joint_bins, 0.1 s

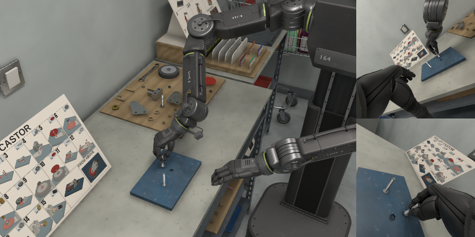R joints 68 62 -102 89 28 -55 103, 550 -428 57, 9 -3 -99, 74 -66 9, 0, tips 13 34 105, 20 46 106, 5 43 106, -8 35 51, -18 34 47. L joints 73 1 -101 55 101 -19 -23, 589 -168 119, 12 -27 -96, -41 87 -29, 81, tips 13 10 103, 18 -89 104, 3 -90 105, -11 -90 102, -24 -88 86. Torso joints 840. Base. Camera 1316 101 938, -68 -41 -61, -52 85 0

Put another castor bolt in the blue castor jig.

128 128 128 128 128 128 128 0 128 128 128 128 128 128 128 128 128 128 128 128 128 128 128 128 128 128 128 128 128 128 255 128 128 128 128 128 128 128 128 128 128 128 128 128 128 128 128 128 128 128
